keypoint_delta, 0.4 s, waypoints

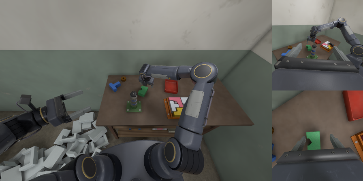R 91 609 559, 13 94 31, 92 0 -40, 85. L -230 353 235, 80 13 59, 60 -10 -79, 110. Camera 700, 0 77 63, 100 0 0

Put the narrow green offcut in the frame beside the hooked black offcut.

R484509518503499503500500497 L500500500500500500500500500
